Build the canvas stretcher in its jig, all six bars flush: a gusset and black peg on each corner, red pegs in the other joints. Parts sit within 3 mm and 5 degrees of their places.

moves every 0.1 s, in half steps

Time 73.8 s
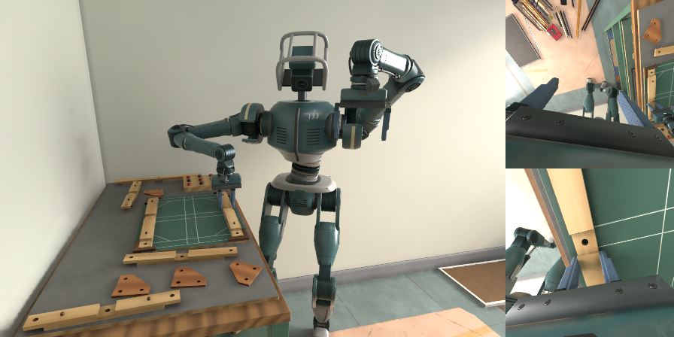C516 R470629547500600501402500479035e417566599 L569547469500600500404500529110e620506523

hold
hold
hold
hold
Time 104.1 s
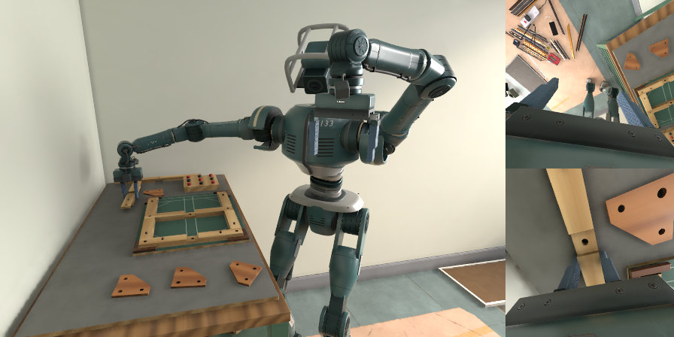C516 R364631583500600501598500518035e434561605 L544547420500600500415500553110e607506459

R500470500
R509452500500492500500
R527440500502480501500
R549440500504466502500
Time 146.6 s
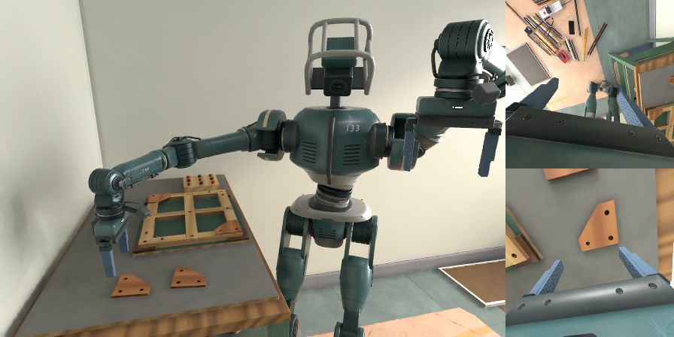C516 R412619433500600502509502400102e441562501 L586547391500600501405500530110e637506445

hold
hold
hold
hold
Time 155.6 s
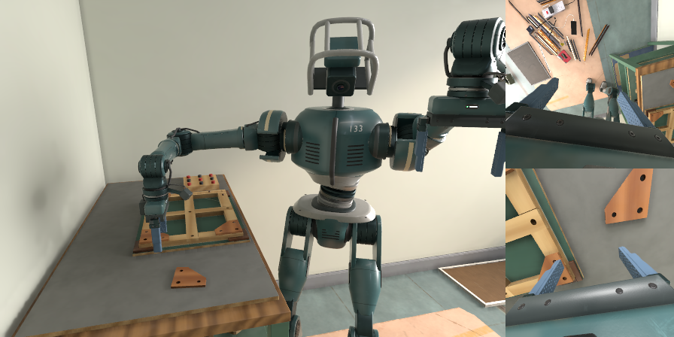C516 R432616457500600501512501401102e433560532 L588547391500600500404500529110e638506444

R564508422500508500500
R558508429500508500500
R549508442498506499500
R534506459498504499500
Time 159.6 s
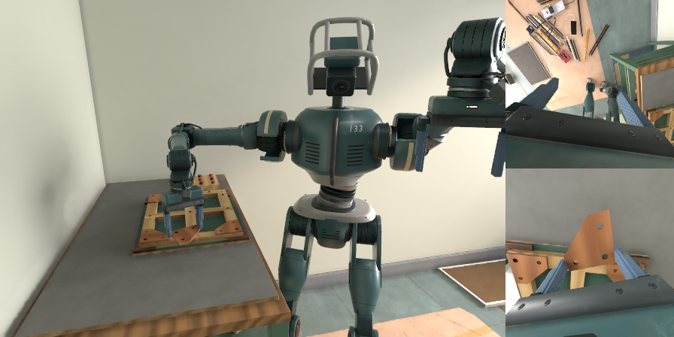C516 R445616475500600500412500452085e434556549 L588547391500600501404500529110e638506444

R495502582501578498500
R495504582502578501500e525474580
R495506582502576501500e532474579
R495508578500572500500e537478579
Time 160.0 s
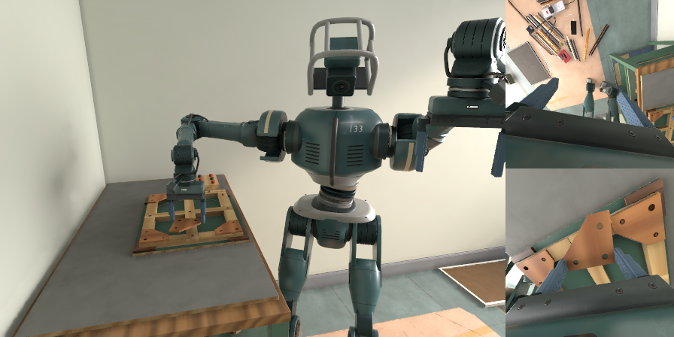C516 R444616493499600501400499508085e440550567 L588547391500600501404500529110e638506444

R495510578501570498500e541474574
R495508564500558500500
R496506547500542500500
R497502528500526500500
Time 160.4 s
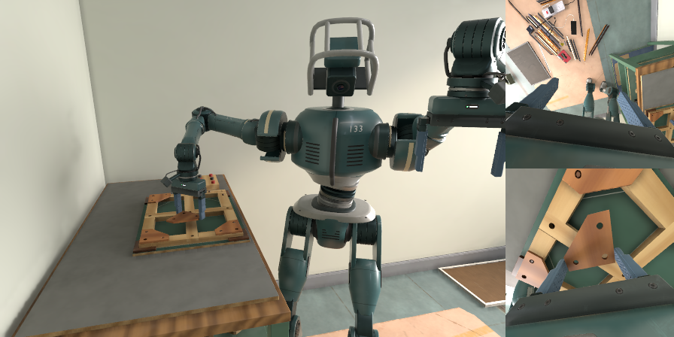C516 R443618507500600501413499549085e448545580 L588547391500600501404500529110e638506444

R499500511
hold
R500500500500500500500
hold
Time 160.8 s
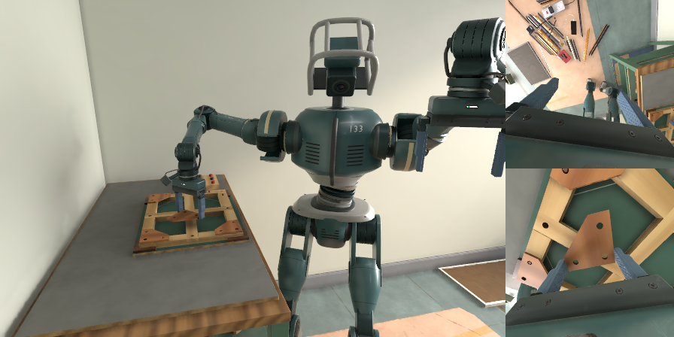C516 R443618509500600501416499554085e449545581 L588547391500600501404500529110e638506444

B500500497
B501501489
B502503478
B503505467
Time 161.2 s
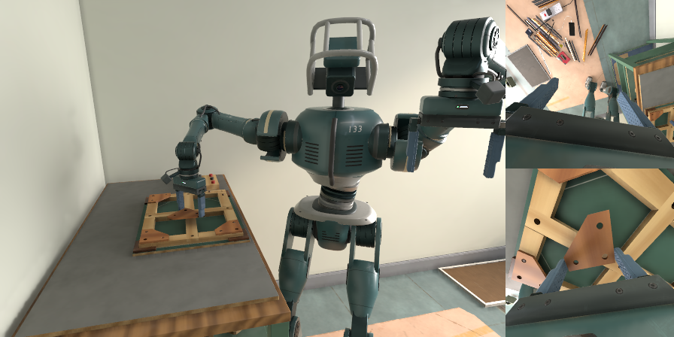C516 R442618512500600501417499556085e451545584 L584547389500600500405500532110e636506441

B505506457
B506507447
B507509438
B508510431
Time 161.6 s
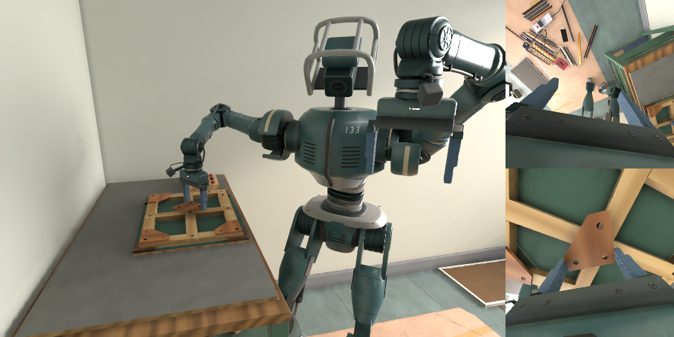C516 R443618529500600501427499568085e463545599 L564547386500600501412500547110e623506429

B509510427
B509510424
B509510423
R500500500 B509510422
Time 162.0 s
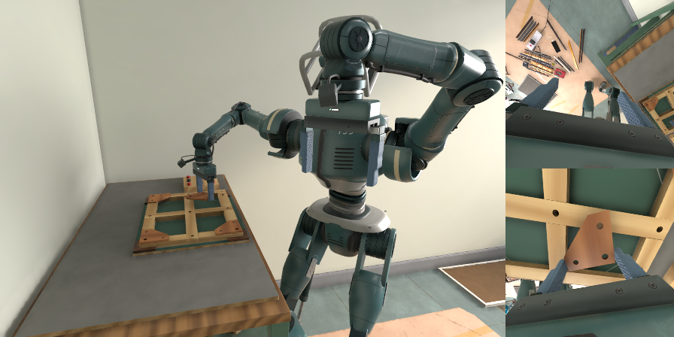C516 R450618555500600501447500585085e485545616 L530547386500600500426500568110e602506414

B509510424
B508510428
B507509433
R500500500 B507508440
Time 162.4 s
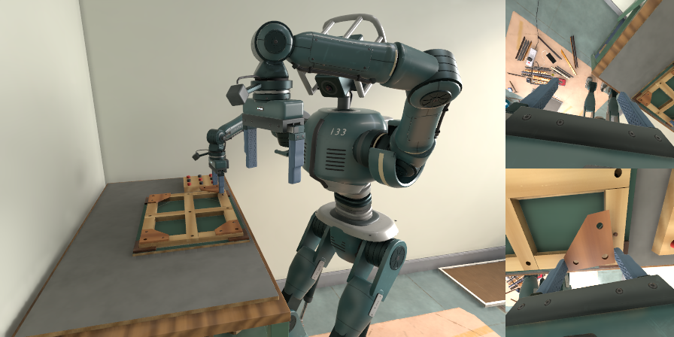C516 R460618573500600501464499593085e508545627 L506547392501600500441500581110e578506405

B506507449
B505506459
B503505469
B502503480
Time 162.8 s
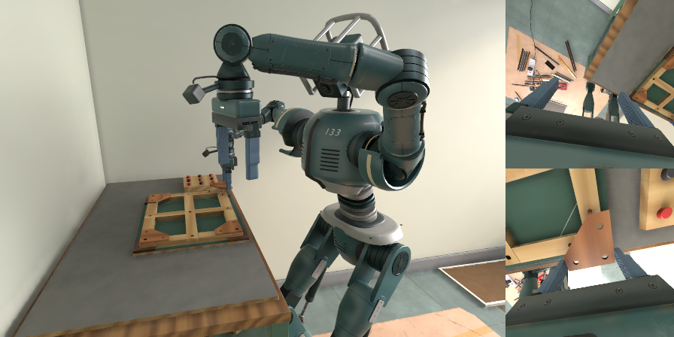C516 R468618584500600501477499597085e523545631 L490547398501600500452500588110e564506402

B501501491
hold
hold
hold
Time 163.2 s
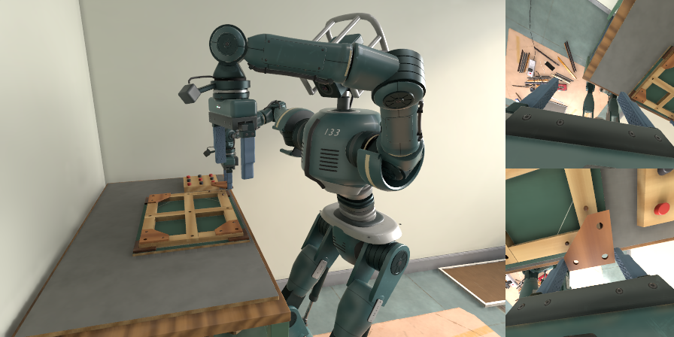C516 R469618585500600501478499598085e525545632 L488547399500600500453500588110e562506401

hold
hold
R500504500
R500508500
R500508500
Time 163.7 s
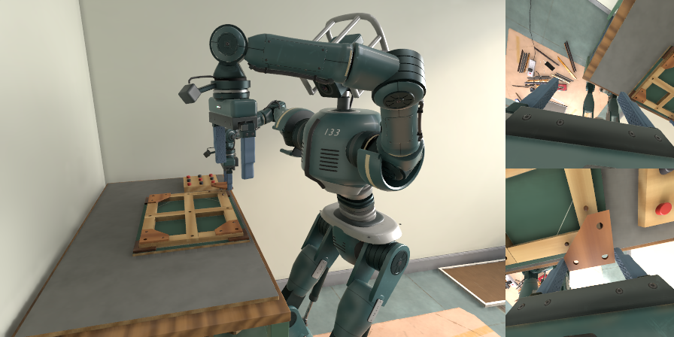C516 R469619585500600501478499598085e525545632 L488547399500600500453500588110e562506401

hold
hold
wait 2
R487506489500500504500
R475512479498500508500
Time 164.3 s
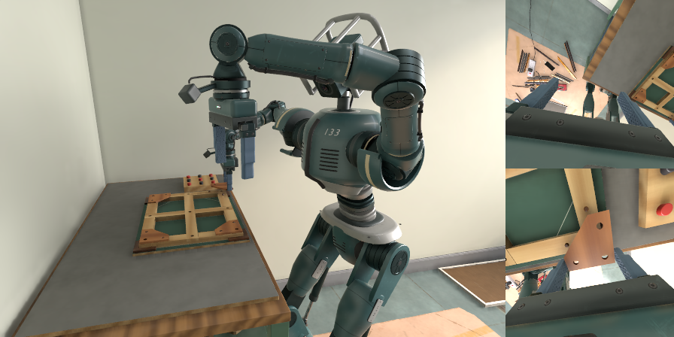C516 R468620585499600501478499598085e524545632 L488547399500600500453500588110e562506401

R472514475497500510500
R477512479497500510500
R486512488498500508500
R496510496
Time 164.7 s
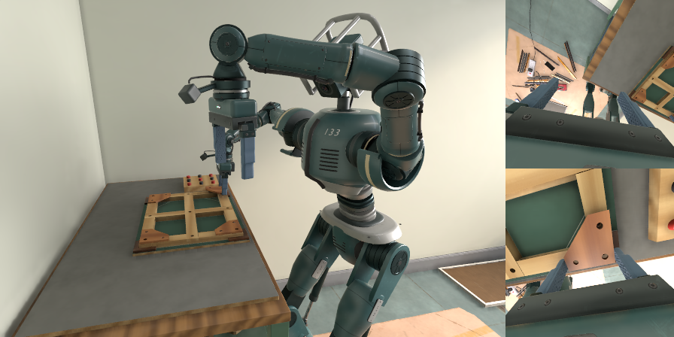C516 R463623580492600499478499598085e519546631 L488547399500600500453500588110e562506401

R498508499
R500508500
R500506500501500498500
R501504498502500496500
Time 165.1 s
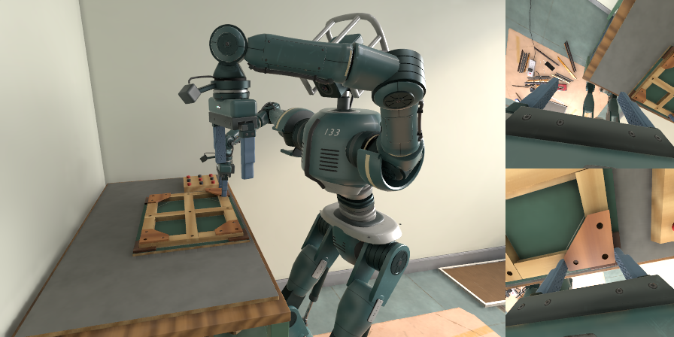C516 R463625580493600499478499598085e518546631 L488547399500600500453500588110e562506401

R500502500502500492500
R500502500501500489500
R499502497503500490500
R498500495502500492500
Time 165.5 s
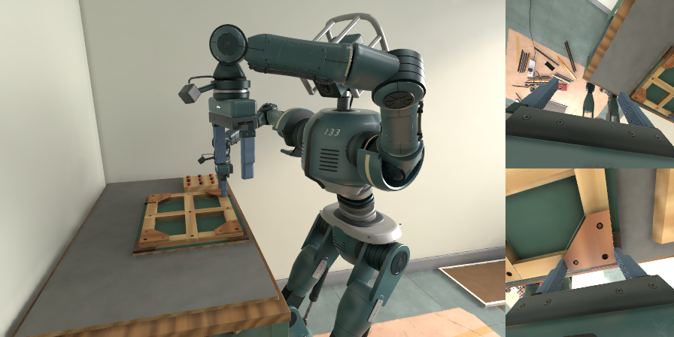C516 R463625580498600500478499598085e515548630 L488547399500600500453500588110e562506401

R497500496
hold
R499502502
R501504503
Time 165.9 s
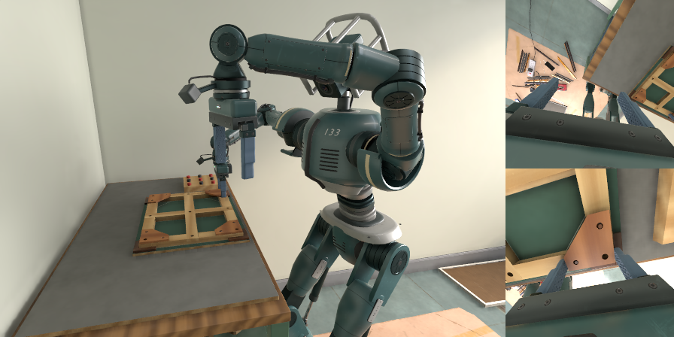C516 R463625580501600501478499598085e514548630 L488547399500600500453500588110e562506401

hold
hold
R502504501500500500510
hold
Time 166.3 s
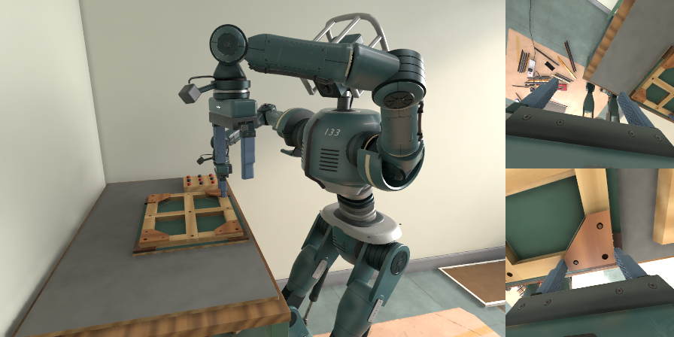C516 R463625580500600501478499598085e514548630 L488547399500600500453500588110e562506401

R502504501501500498500
hold
R503500499
R503486499
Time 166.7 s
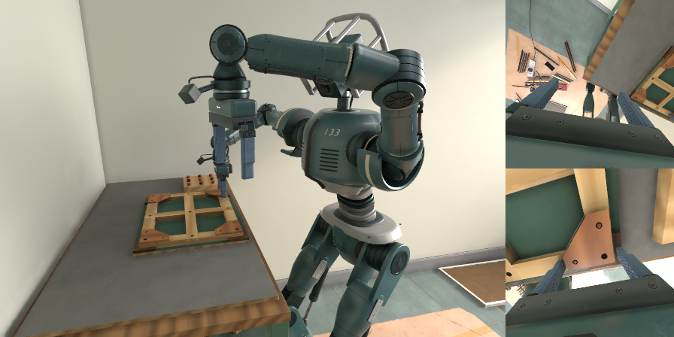C516 R463625580501600501478499598095e514548630 L488547399500600500453500588110e562506401

R500470500
R500462500
R500462500
R500476500
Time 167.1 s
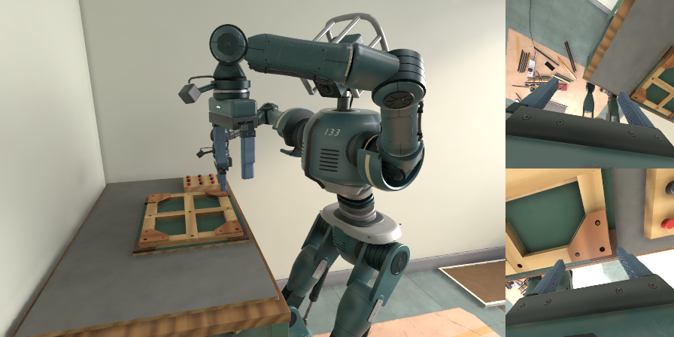C516 R463617580501600501478499598095e516547630 L488547399500600500453500588110e562506401

hold
hold
R500500500
R498500504500500500460
R492498521500500500460
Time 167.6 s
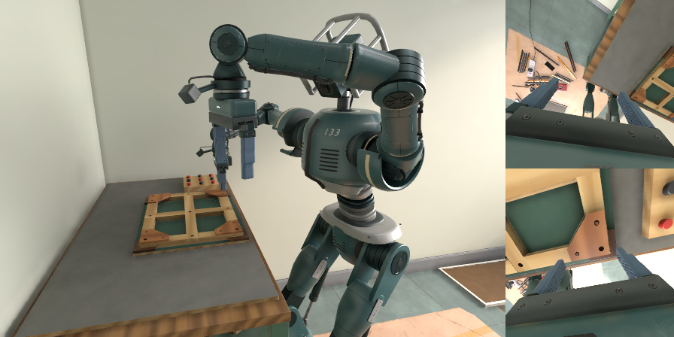C516 R463617581501600501478499598090e516547630 L488547399500600500453500588110e562506401

R484496546500500500460e523502507
R475492572500500500460
R467492593500500500460
R463496605500500500465
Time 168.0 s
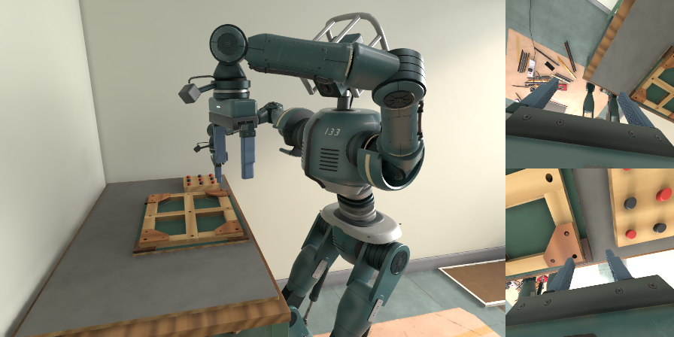C516 R458615595501600501478499598058e521546632 L488547399500600500453500588110e562506401

R462500606
R464504607
R466508604e494504499
R470510588e489510499
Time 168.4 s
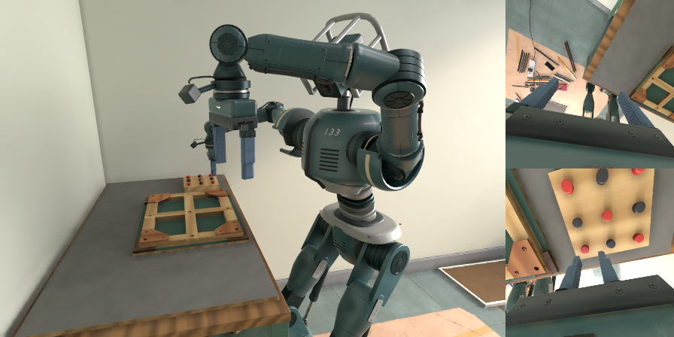C516 R450616620501600500478500598032e522546632 L488547399500600500453500588110e562506401

R475510568e487508498
R486506542e494506499
R492502521
R496500507
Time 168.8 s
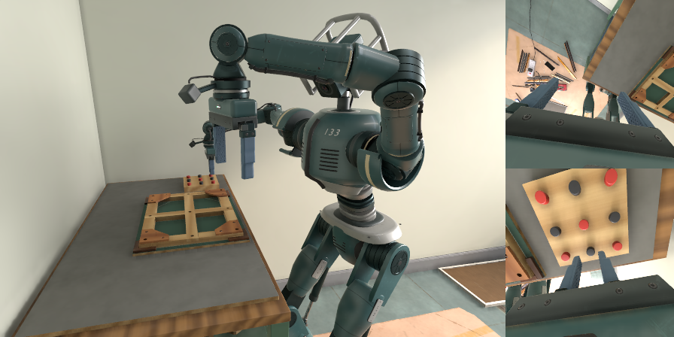C516 R447617629501600501478500598032e520548631 L488547399500600500453500588110e562506401

hold
hold
R500500500
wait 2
R500512500
R499524502
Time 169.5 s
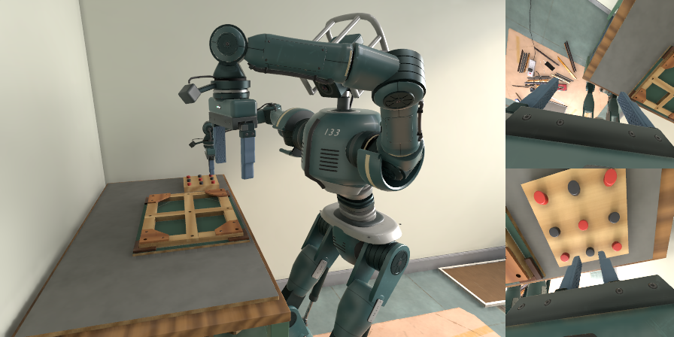C516 R447618629501600501478499598032e520548631 L488547399500600500453500588110e562506401

R499526502
R499522502
R500522500
R500520500
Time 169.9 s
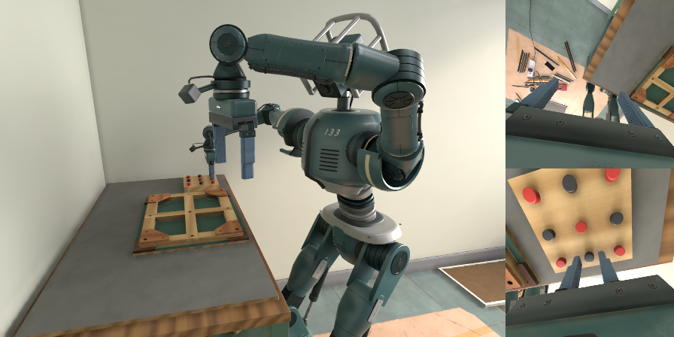C516 R447624629501600501478499598032e518548631 L488547399500600500453500588110e562506401

R498512499
hold
hold
hold
R500500500499500502468
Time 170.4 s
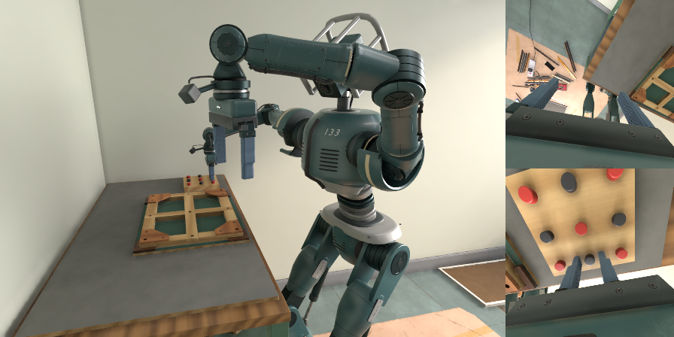C516 R447625629501600501478499598032e518548631 L488547399500600500453500588110e562506401

hold
R500500500500500500500
hold
R500500500
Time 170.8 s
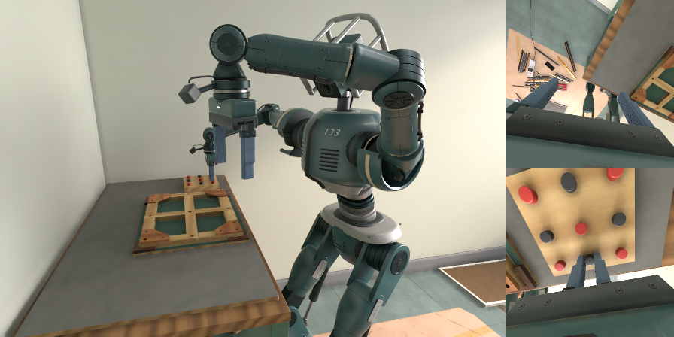C516 R447625629501600501478499598017e518548631 L488547399500600500453500588110e562506401

hold
R500494500
R500482500
R500472500
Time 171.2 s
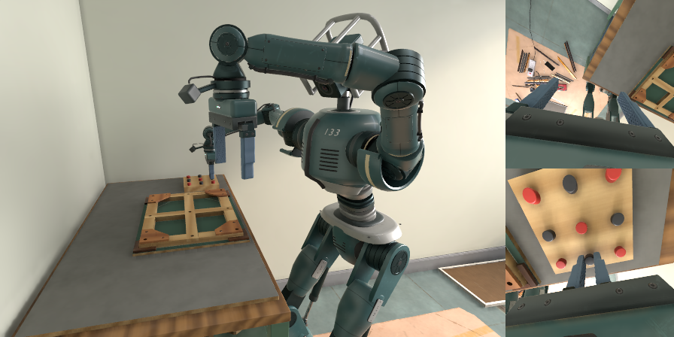C516 R447623629501600501478499598016e518548631 L488547399500600500453500588110e562506401

R500466500
R502464496
R504462491
R509464478
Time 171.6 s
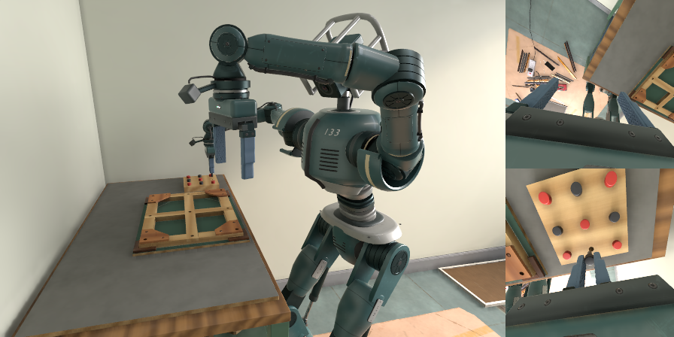C516 R447616628501600501478499598016e520547631 L488547399500600500453500588110e562506401

R514472458
R522480439e514500503
R529486425e514502503
R531492415e506502501
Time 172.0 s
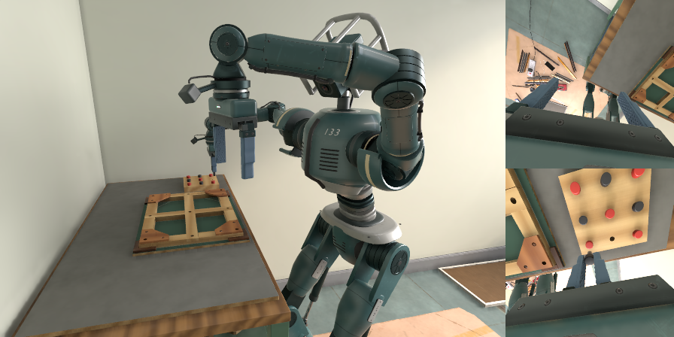C516 R452610613500600501478499598016e524546632 L488547399500600500453500588110e562506401

R530498412
R530502414
R531506415
R530508423
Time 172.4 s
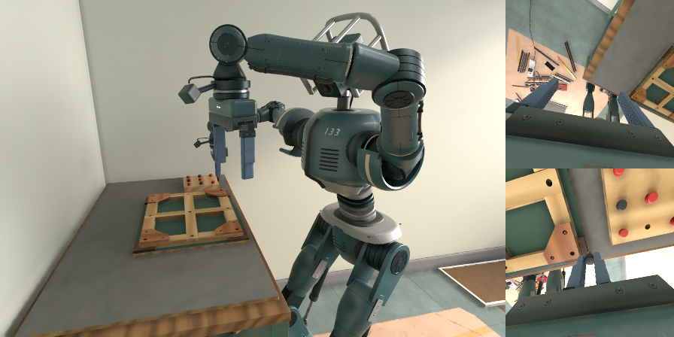C516 R459611595500600501478499598016e523546632 L488547399500600500453500588110e562506401

R522508437
R514506458
R507504477
R503502490
